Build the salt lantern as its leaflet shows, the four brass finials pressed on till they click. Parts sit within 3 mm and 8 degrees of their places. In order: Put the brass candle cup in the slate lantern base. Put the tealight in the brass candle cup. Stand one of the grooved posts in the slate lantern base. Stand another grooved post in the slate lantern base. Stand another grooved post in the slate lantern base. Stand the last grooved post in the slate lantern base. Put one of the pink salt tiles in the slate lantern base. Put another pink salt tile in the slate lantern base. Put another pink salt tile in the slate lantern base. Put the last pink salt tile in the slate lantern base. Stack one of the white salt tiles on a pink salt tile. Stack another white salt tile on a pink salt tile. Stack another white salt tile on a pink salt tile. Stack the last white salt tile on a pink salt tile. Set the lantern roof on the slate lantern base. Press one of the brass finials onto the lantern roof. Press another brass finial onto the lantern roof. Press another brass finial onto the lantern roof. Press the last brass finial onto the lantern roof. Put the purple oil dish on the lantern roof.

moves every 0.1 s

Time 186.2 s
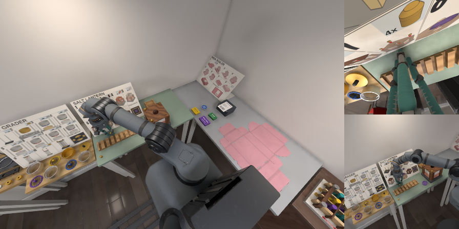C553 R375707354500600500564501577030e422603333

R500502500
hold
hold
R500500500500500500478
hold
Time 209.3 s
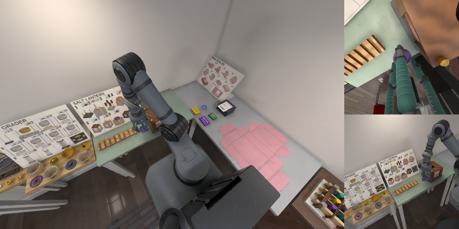C553 R445686355499600500576501565056e461559343

R505438505
R507438508
R510440513
R514444518
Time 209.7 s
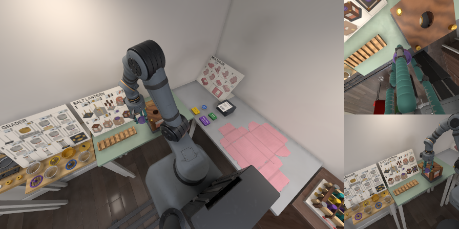C553 R448659359499600500576501565056e480545333

R518456523500501499500
R522471528
R526492533500500499500
R528509536
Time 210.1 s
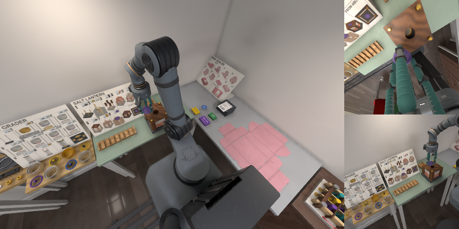C553 R457650371500600500576501565056e490543334

R526522535
R522528529
R517528521
R511524513
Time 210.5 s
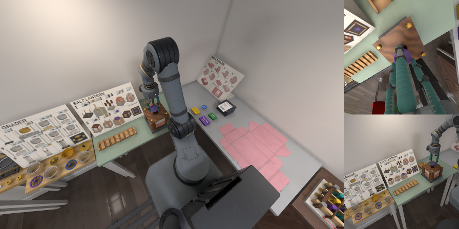C553 R466661382500600499576501565056e491548345

R505518506
R501511502
R500505500
hold
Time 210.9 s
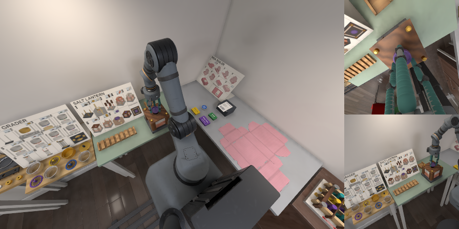C553 R466666383500600500576500565056e490550349

R500500500
hold
hold
R500504499
R500508499
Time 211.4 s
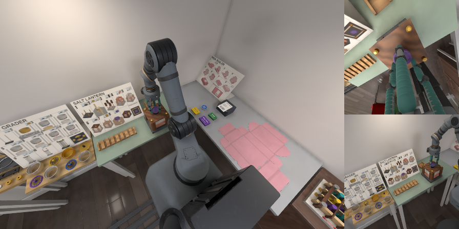C553 R466667383500600500576500565056e490550349

R500510499501500500500
R500511499
R500509500
R500506500
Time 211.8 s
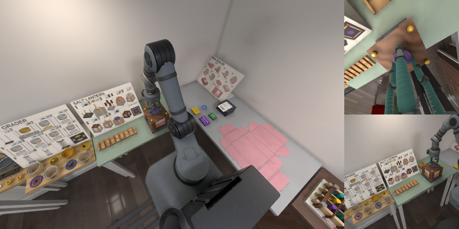C553 R466671383500600501576500565056e488551351

hold
hold
R500501500500500500514
hold
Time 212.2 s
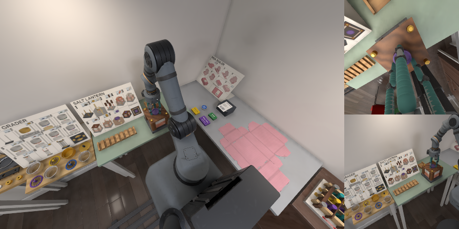C553 R466671383500600501576500565059e488552351

hold
hold
R500499500
R500495500
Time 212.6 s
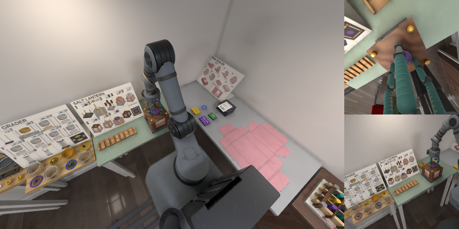C553 R466671383500600501576500565070e488552351

R500489500
R501480498
R503471495
R506462490
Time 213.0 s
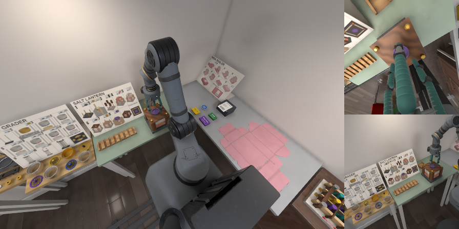C553 R467661381499600501576500565070e491548346

R508457486500500500525
R508459484
R508465484
R507472486
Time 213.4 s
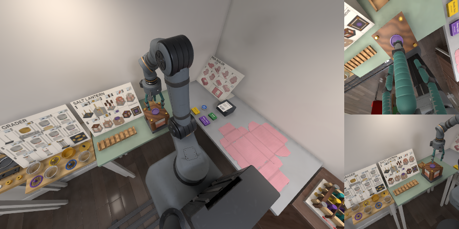C553 R471644375499600502576500565088e500542333

R506479489e514496487
R504486492
R503492495
hold
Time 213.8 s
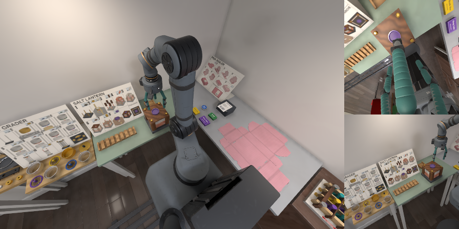C553 R472639372499600501576500565095e505541328

hold
hold
R500500500
hold
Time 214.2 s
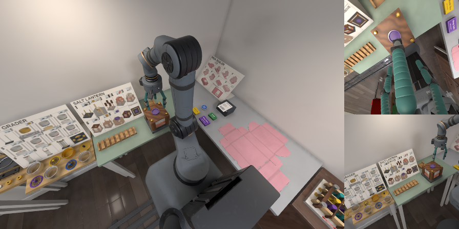C553 R472639372499600501576500565095e505541328

hold
hold
hold
hold
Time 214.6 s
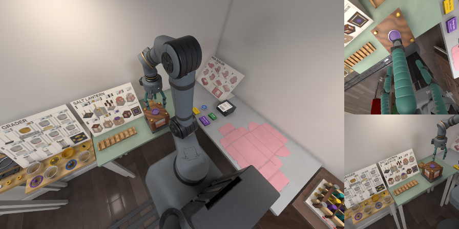C553 R472639372499600501576500565095e505541328

hold
hold
hold
hold
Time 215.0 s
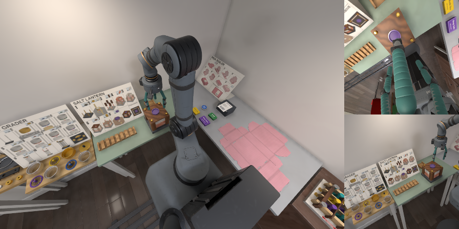C553 R472639372499600501576500565095e505541328

done
